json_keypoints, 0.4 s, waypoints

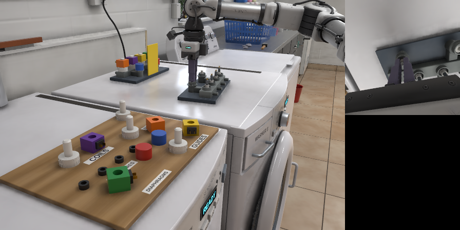R 743 -206 63, 0 0 -100, 13 -99 0, 7. Base. Camera 342 712 317, 43 -83 -36, -89 -46 0
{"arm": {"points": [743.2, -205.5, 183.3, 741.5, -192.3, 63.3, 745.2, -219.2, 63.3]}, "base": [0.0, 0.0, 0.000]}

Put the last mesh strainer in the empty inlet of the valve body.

{"arm": {"points": [743.3, -205.5, 183.3, 739.9, -186.6, 63.3, 745.1, -224.3, 63.3]}, "base": [-0.1, -0.1, 0.000]}
